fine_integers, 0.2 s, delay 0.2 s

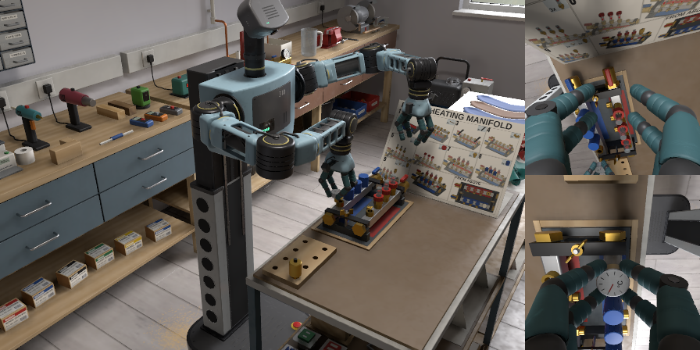R 353 1 126, -1 -2 -100, -100 0 1, 13, tips 19 -14 130, 19 15 130, -19 16 130, -19 -14 130. L 464 282 230, 0 0 -100, 97 -26 0, 37, tips 19 27 131, 19 -27 131, -19 -26 131, -19 27 131. Base. Camera 996 -1211 889, -54 71 -46, 80 60 -2
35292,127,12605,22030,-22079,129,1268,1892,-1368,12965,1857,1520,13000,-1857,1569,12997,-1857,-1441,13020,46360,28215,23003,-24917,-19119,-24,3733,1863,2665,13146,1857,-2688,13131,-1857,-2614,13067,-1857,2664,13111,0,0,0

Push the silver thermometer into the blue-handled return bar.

35234,2557,12453,22127,-22189,35,0,1792,-667,12665,1957,20,12400,-1757,69,12397,-1757,160,12320,46309,28114,23049,-24923,-19123,-17,3733,1863,2662,13148,1857,-2704,13131,-1857,-2641,13073,-1857,2643,13122,2,8,1
